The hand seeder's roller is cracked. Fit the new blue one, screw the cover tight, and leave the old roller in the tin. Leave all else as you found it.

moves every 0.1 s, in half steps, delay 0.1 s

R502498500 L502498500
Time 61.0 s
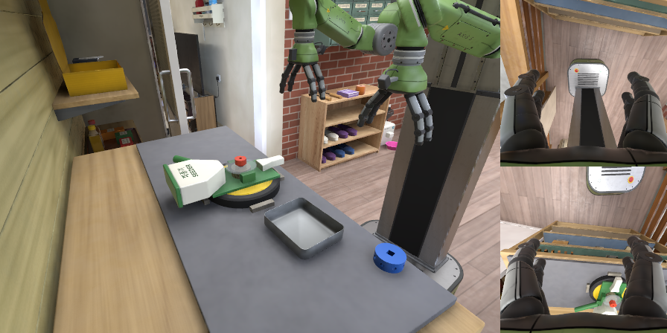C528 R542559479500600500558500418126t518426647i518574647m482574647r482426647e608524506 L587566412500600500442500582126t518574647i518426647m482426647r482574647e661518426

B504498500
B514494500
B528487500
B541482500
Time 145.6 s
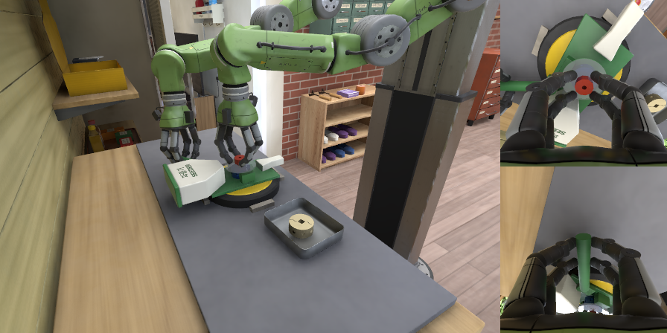C528 R453590425503598480549516586017t519484646i518517646m482517646r482484646e518509472 L493581408500600500592500460019t518517647i518482647m482482646r482518646e571517415

L506498500500376500500
L506498500500384500500
L504498499500426502500
L504496499500470502500
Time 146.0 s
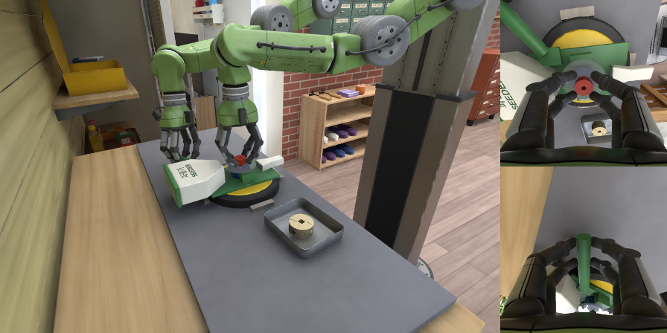C528 R453590425503598480549516586017t519484646i518517646m482517646r482484646e518509472 L494581409501600500590499543019t518517647i518482647m482482646r482518646e571517415

hold
hold
L504500499t500497500i500503500m500502500r500498500
Lt500495500i500505500m500504500r500495500
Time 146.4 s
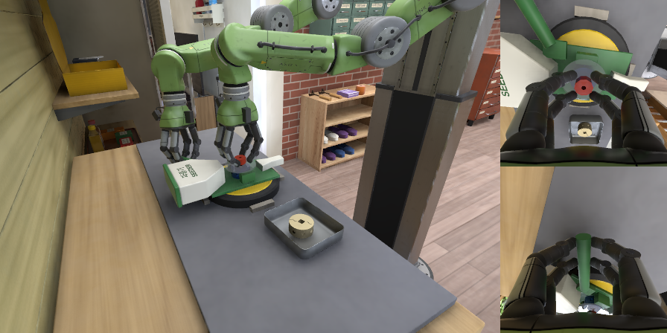C528 R453590425503598480549516586017t519484646i518517646m482517646r482484646e518509472 L493581409500600500584500555019t518517647i518482647m482482646r482517646e571517415

Lt500495500m500504500
L506498500t500495500i500505500m500505500r500495500
L506498500500502500500t500495500i500505500m500505500r500495500
L504498499500510500500t500495500i500505500m500505500r500501500
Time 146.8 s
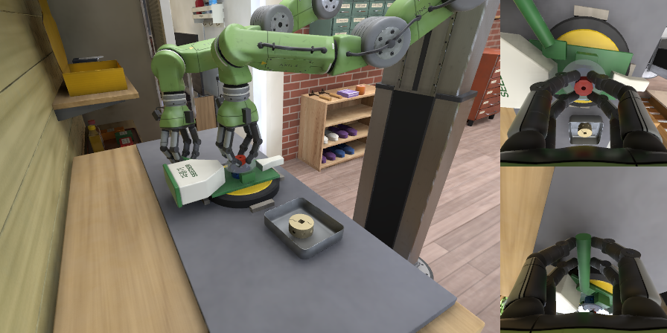C528 R453590425503598480549516586017t519484646i518517646m482517646r482484646e518509472 L494581409500600500584500554009t518512647i518487647m482486646r482514647e571518415

L504498501500550500500t500501500i500505500m500499500r500501500
Ri501487495m501487496r501513495 L504498499500592500500i500506500m500499500
Ri501487495m501487496r501513495 L504500499500618500500t500497499i500503499m500503499r500497499
Ri501486495m501487496r501513495 L504500499500624500500t500493498i500507496m500509497r500491497
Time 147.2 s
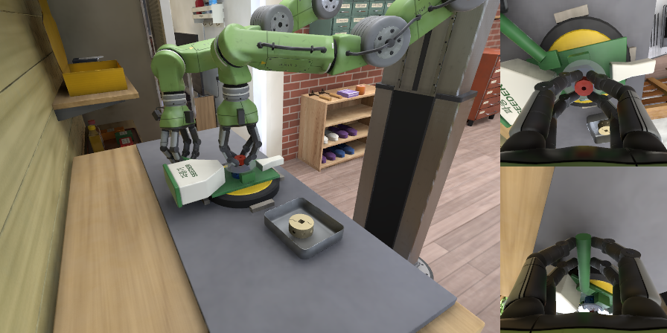C528 R453590425503598480549516586017t519484646i518517646m482517646r482484646e518509472 L493581409500600500599500514004t519511647i518491648m482487647r482514647e571517415

Ri501486495m501487495r501513495 L506498500500624500500t500490497i500512494m500514495r500486495
Ri501487495m501487495r501513495 L504498499502622500500t500491496i500513493m500513494r500486494
Ri501486495m501487495r501513495 L504496499502624500500i500512494
Ri501486495m501487495r501513495 L504496499500624502500i500513494m500512495
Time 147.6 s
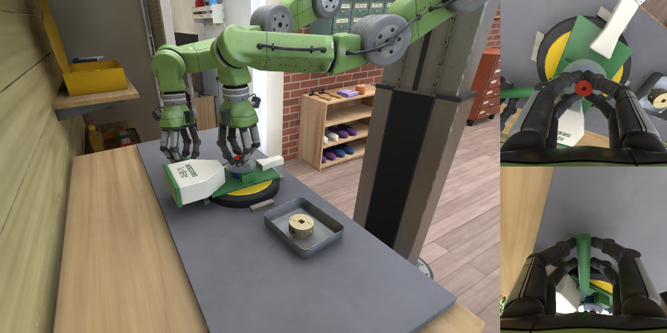C528 R453590425503598480549515586017t519484646i518517646m482517646r482484646e518509472 L494581409500600500581500441000t519506646i518493646m482491646r482509646e571517415

Ri501486495m501487495r501513495 L504496499500624502500
Ri501487495m501487495r501513495 L504496499500622502500
Ri501487495m501488495r501513495 L504496499500624500500e496498499
Ri501487495m501488495r501513495 L504496499500624502500
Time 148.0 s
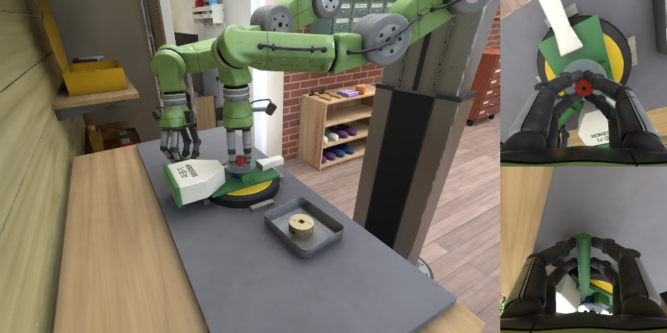C528 R453590425503598480549516586017t519484646i518517646m482517646r482484646e518509472 L494582409500600501496501400000t520506645i518493646m482492646r482509645e571516415

Ri501486495m501487495r501513495 L504496501500624502500
Ri501486495m501487496r501513495 L502496500500624502500
Ri501486495m501487496r501513495 L502496500500624500500
Ri501486495m501487496r501513495 L502496500500624500500
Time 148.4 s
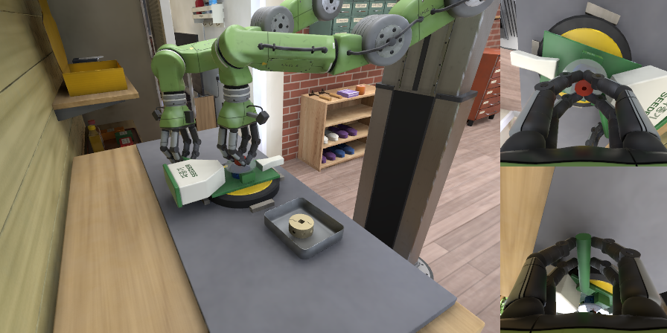C528 R453590425503598481549516586017t519484646i518517646m482517646r482484646e519509472 L494582408500600501421500439000t520506645i518493646m482492646r482509645e572517415

Ri501486494m501487495r501513495 L502496500500622502500
Rt499508497i501486495m501487495r501513495 L504496501500624502500
Ri501486495m501487495r501513495 L504496501500624502500
Ri501487495m501487495r501513495 L502496500500624500500
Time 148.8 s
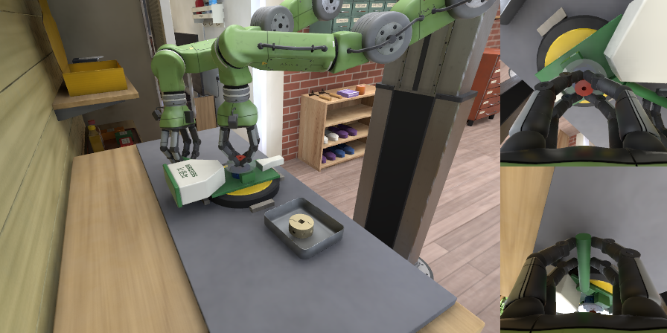C528 R453590425503598481549515586017t518484646i518517646m482517646r482484646e518509472 L494582408500600500402500521000t520505645i518493646m482492646r482508645e571515415

Rt500508497i501486494m501487495r501513495 L502496500502624500500
Ri501486494m501487495r501513495e497494497 L503496503501624502500e496498499
Ri501487495m501487495r501513495 L503496503501624502500
Ri501487495m501487495r501513495 L503496503500624502500
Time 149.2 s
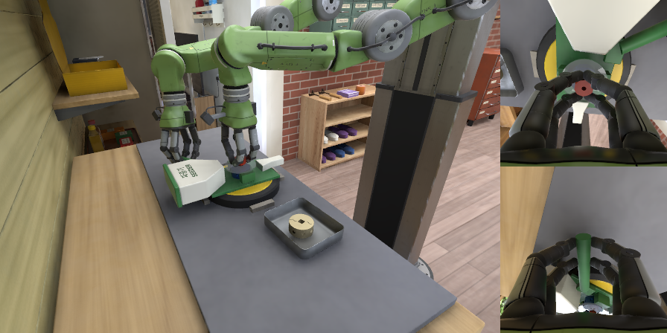C528 R453590425503598481549515586017t518484646i518516646m482517646r482484646e518509472 L494582408500600500454500589000t520505645i518493646m482492646r482508645e571514415

L503496503500624500500
L503496503500616500500
L503496503502576500500
hold
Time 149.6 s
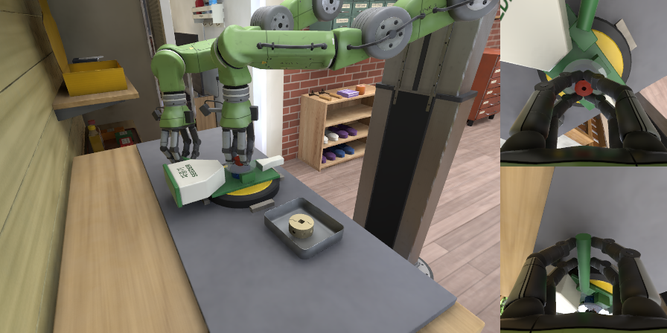C528 R453590425503598480549515586017t518484646i518516646m482517646r482484646e518509472 L494582408500600500534500594000t520505645i518493646m482492646r482508645e571513415

hold
L503496503500500500500
hold
Lt499493497i500512494
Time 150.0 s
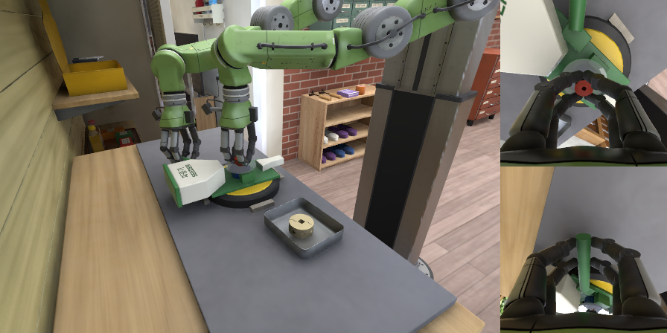C528 R453590425503598481549515586017t518484646i518516646m482517646r482484646e518509472 L494582408500600500540500592000t520505645i518493646m482492646r482508645e571513415

Lt499498498i500507496m500507496r500494497
L503494503t499506500i500497499m500498499r500503500
Lt499511501i500491500m500492500r500508501
L503492503500490500500t499512502i500490501m500491501r500509501
L506492501500450500500t499510502i500490502m500491502r500509502
L506496500500406500500t500504501i500496501m500495501r500505501
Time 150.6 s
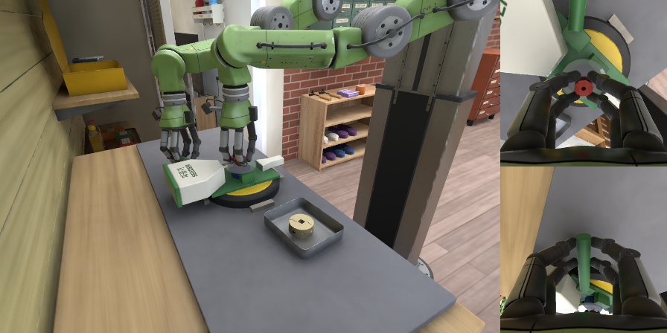C528 R453590425503598481549515586017t518484646i518516646m482517646r482484646e519509472 L493581408500600500539500592009t519513646i518488646m482487646r482513646e571513415

L506500500500382500500t500500499m500499500r500501500
L504498499500378500500t500499500
L504498499500376500500t500499500r500499500
L504498499500376500500m500501500
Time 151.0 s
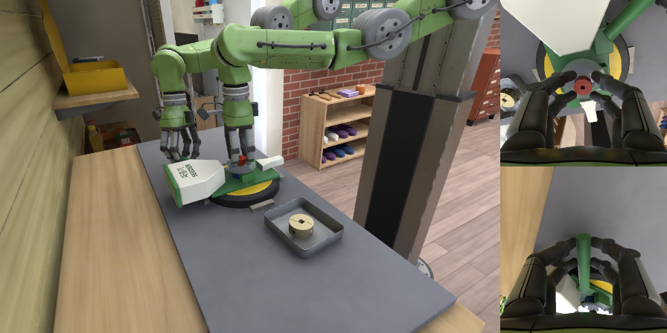C528 R453590425503598480549516586017t518484646i518516646m482517646r482484646e518509472 L494581409500600500466500594020t518518646i518482647m482481647r482518647e571514415

L504498499500376500500
L504496499500376500500
L504498499500376500500
L504498501500378500500
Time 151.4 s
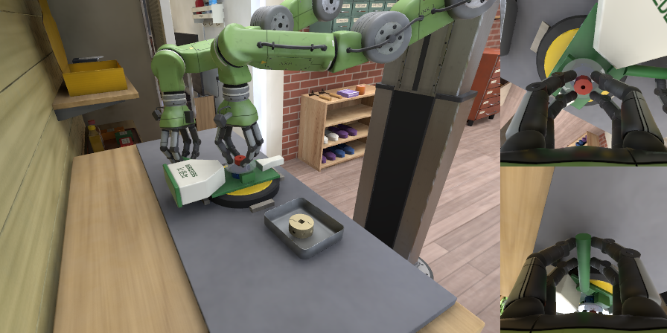C528 R453590425503598480549516586017t518484646i518516646m482517646r482484646e518509472 L494581408500600501406500533020t518518647i518482647m482482647r482518647e571516415

L506498501500378500500
L504496501500376500500
L504498499500376500500
L502496499500376500500
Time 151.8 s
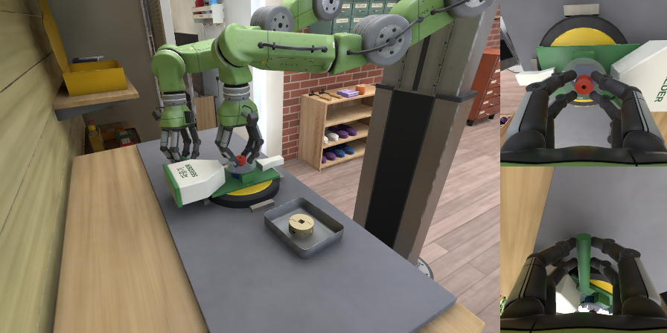C528 R453590425503598480549516586017t518484646i518516646m482516646r482484646e518509472 L494581409500600500414500449020t518518647i518482647m482482647r482518647e572517415

L504498499500376500500
L504498499500376500500
L506500501500376498500
L504496501500376500500
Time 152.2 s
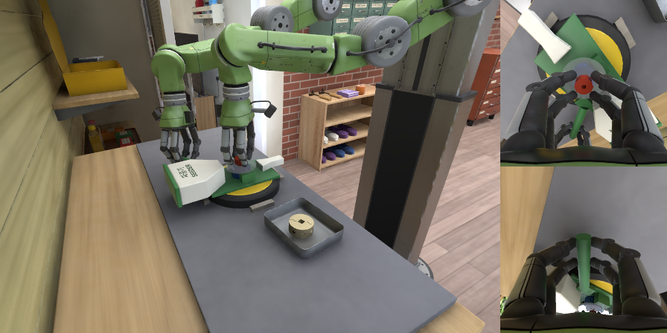C528 R453590425503598480549516586017t518484646i518516646m482516646r482484646e519509472 L494581408500600500484500401020t518518647i518482647m482482647r482518647e571517415

L504496499500376500500
L504498499500378500500
L504498499500378500500
L504498499500376500500
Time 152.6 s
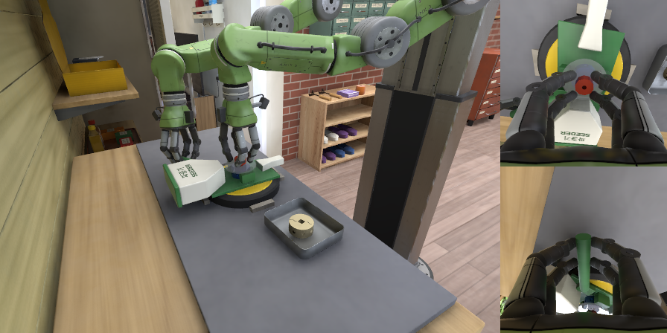C528 R453590425503598480549516586017t518484646i518516646m482516646r482484646e519509472 L493581409500600500566500425020t518518647i518482647m482482647r482518647e571518415

L504496499500376500500
L504496499500376502500
L504496499500376502500
L506498500500386500500
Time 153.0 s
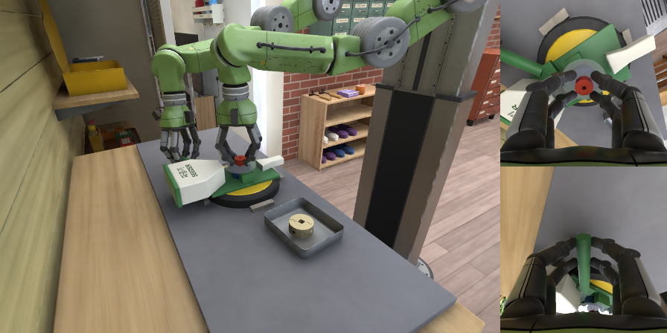C528 R453590425503598480549516586017t518484646i518516646m482517646r482484646e519509472 L493581408500600500600500503020t518518647i518482647m482482647r482518647e571518415

L504498499502426500500
hold
L504498501500494500500
hold
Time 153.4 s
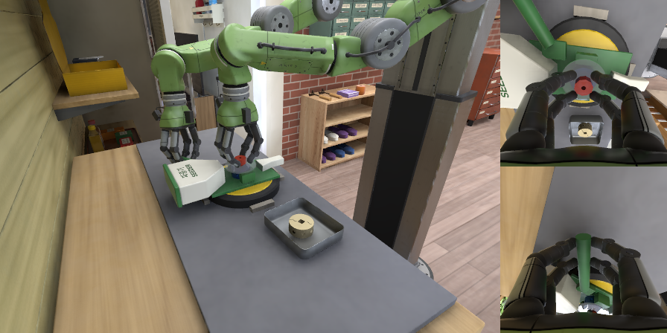C528 R453590425503598480549516586017t518484646i518516646m482517646r482484646e519509472 L494581408500600501584500554020t518518647i518482647m482482647r482518647e571518415

hold
L504498499500502502500t500497500i500504500m500503500r500497500
Lt500495500i500506500m500505500r500495500
Lt500495500i500506500m500505500r500495500
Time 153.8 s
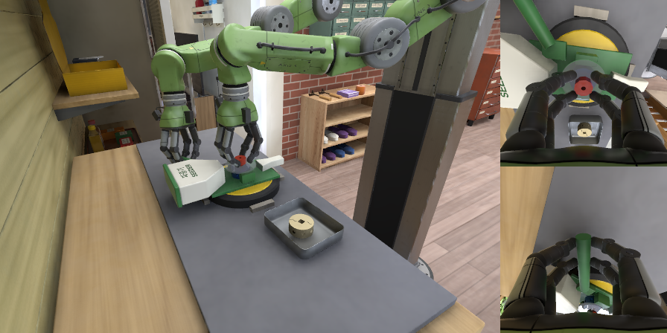C528 R453590425503598480549516586017t518484646i518516646m482517646r482484646e519509472 L493581409500600500584500554018t518517647i518482647m482483647r482517647e571518415

L504500499t500495500i500506500m500505500r500494500
Lt500495500i500506500m500505500r500494500
L504498499500508500500t500495500i500506500m500501500r500499500
L504498499500550500500t500500499i500506499r500501499
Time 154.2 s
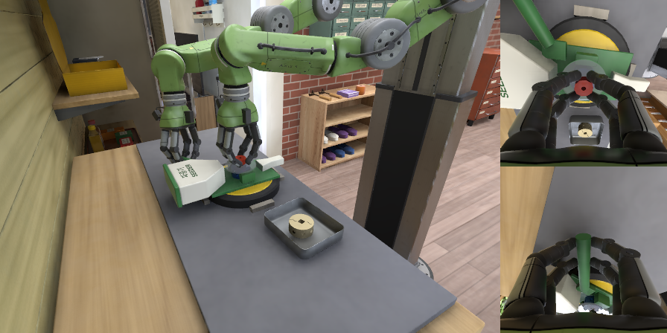C528 R453590425503598480549516586017t518484646i518516646m482516646r482484646e518509472 L494581408500600500584500554006t518511647i518489647m482487647r482513647e571518415

L504498499500594500500t500497498i500505497m500506497r500493497
L504498499500618500500t500494497i500509495m500511496r500487495
L506498500500622500500t500491496i500513493m500514494r500483493
L504496499500624500500m500512495r500486494
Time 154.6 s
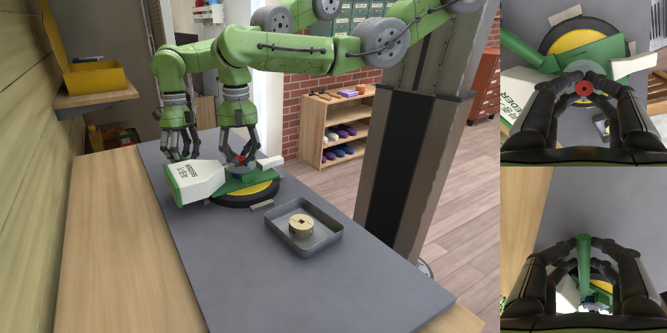C528 R453590425503598480549515586017t518484646i518516646m482517646r482484646e519509472 L493581409500600500600500503000t519509646i518492646m482490646r482511647e571518415

L504496499500624500500m500512495r500486494
L504496499500624500500
L504496499500622500500
L504496499500624500500
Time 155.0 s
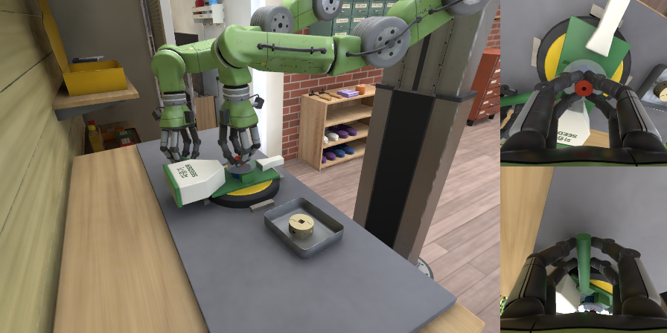C528 R453590425503598480549516586017t518484646i518516646m482516646r482484646e519509472 L494582409500600500566500425000t519507645i518493646m482491646r482510646e571518415

L502496499500624500500
L502496499502624500500
L502496499501618502500
L502496500500592502500
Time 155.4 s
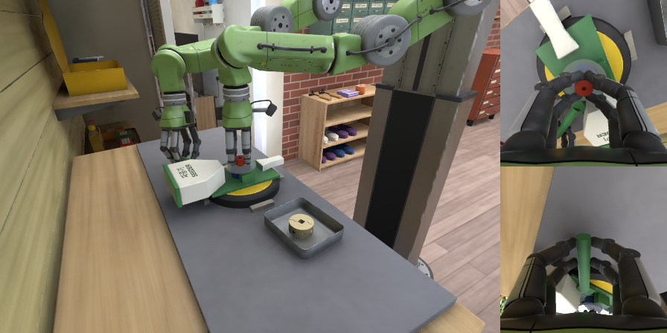C528 R453590425503598480549516586017t518484646i518516646m482516646r482484646e518509472 L494582408501600500496500400000t519507645i518493646m482491646r482510646e571517415

L502496500500562502500
L502496500500544500500
L502496500500540500500
L502496500500540500500
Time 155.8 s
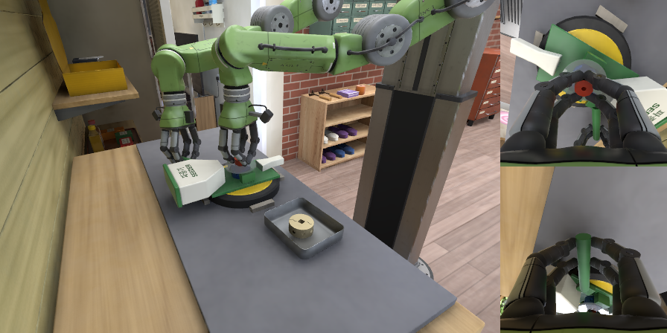C528 R453590425503598481549516586017t518484646i518516646m482516646r482484646e518509472 L494582408500600500438500421000t519507645i518493646m482491646r482510646e571516415

L502496500500546502500
L502496500500574502500
L502496500500602500500
L504496501500618500500
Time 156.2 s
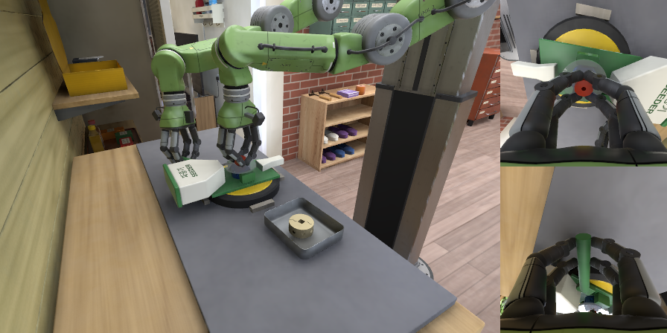C528 R453590425503598480549516586017t518484646i518516646m482516646r482484646e518509472 L494582408500600500414500450000t519507645i518493646m482491646r482510646e571516415

L504496501500624500500
L503496503500624502500
L503496503500624500500
L503496503502624500500
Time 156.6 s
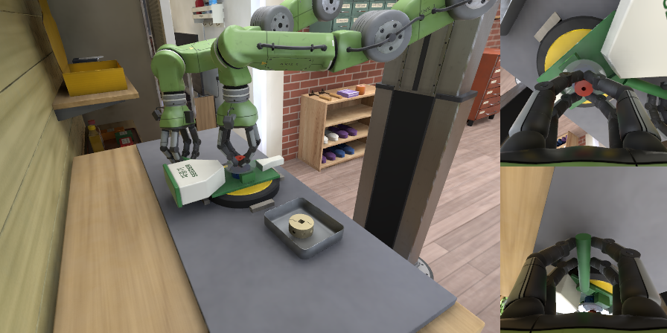C528 R453590425503598481549515586017t518484646i518516646m482517646r482484646e518509472 L494582408500600500405500532000t519507645i518493646m482491646r482510646e571515415

L504496501502618500500
L504496501500590502500
L506496501500562502500
L506496501500546500500
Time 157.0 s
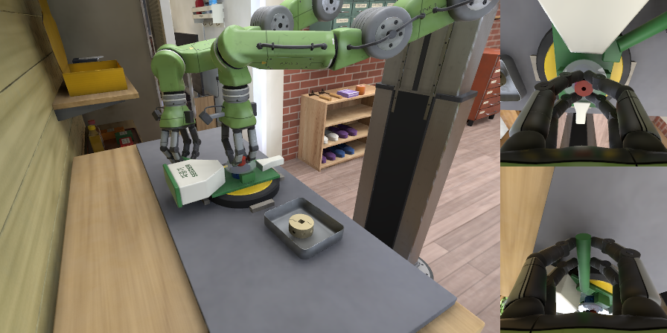C528 R453590425503598480549515586017t518484646i518516646m482517646r482484646e519509472 L494582408500600500456500590000t519507645i518493646m482491646r482510646e571513415

L504496501500542500500t499495498i500511495m500510496r500488495
L504496501500540500500t499494497i500512494m500512495r500486494
L506496501502540500500t499495498i500510495m500510496r500488495
L506496501502540500500t499496498i500508496m500508496r500490496
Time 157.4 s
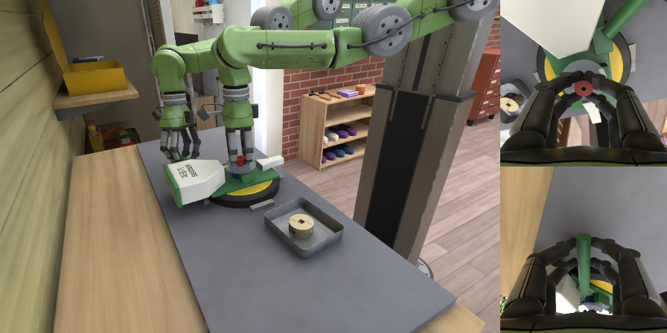C528 R453590425503598481549515586017t518484646i518516646m482517646r482484646e519509472 L493582408500600500482500598000t519507645i518493646m482491646r482510646e571513415

L506496501500540500500i500510496m500509496r500489496
L506496501500540500500t500494498i500511495m500511495r500488495
L506496501500540500500t500493497i500513494m500512495r500486494
L506498500500540500500
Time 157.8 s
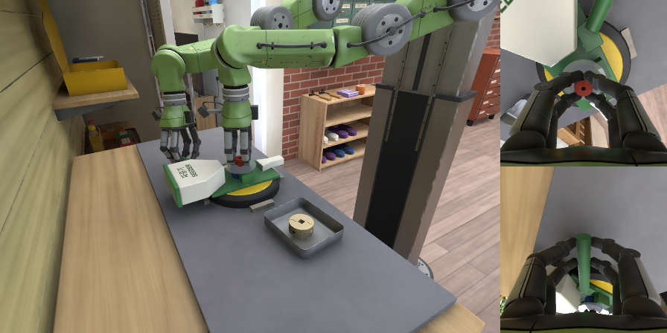C528 R453590425503598481549515586017t518484646i518516646m482517646r482484646e519509472 L493582408500600500511500599000t519507645i518492646m482490646r482510646e571512415

L504496499500538502500
L504496499500524502500r500487494
L504496499500510500500t499497498i500509496m500508496r500491496
hold
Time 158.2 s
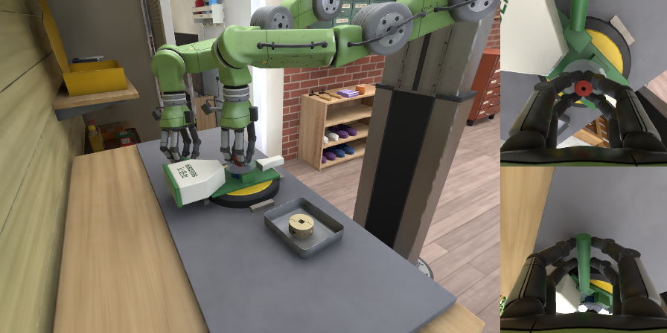C528 R453590425503598480549516586017t518484646i518516646m482516646r482484646e519509472 L493582408500600500538500592000t519506645i518492646m482491646r482509646e571511415

hold
Lm500508497
Lt500500499i500504497m500504498r500494497
L506494501t500506501i500496500m500497500r500502499
L506494501500492502500t499509501i500491500m500493500r500507500
L504494501500452502500t499509502i500491501m500493501r500507501
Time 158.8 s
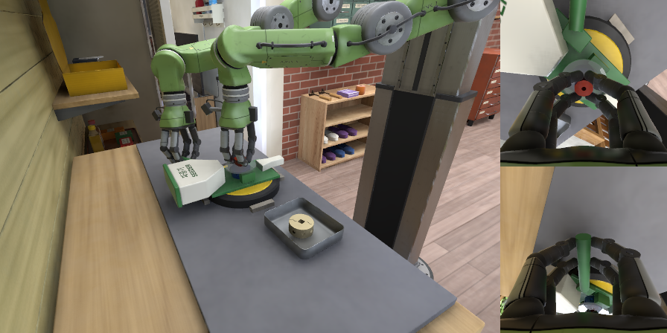C528 R453590425503598480549515586017t518484646i518516646m482517646r482484646e519509472 L494582408500600500539500592002t519509645i518491646m482489646r482511646e571511415

L504496499500410500500i500492501m500494501r500507501
L504498499502386500500t500502500i500497500r500503500
L504498499502382500500i500499500m500499500r500501500
L504498499500380500500
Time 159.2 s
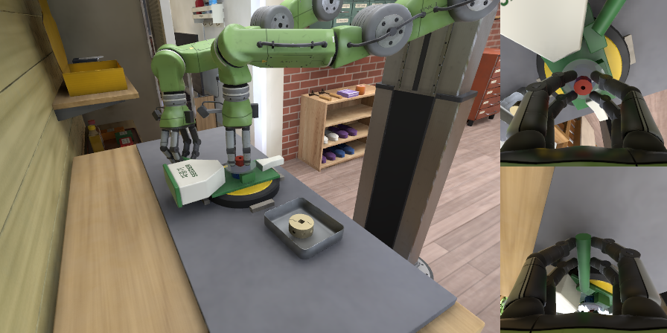C528 R453590425503598480549516586017t518484646i518516646m482517646r482484646e518509472 L493581408500600500487500599019t518518647i518482647m482482647r482518647e571512415

L504498499500378500500
L504498499500380500500
L504498499500380500500
L504498499500380500500
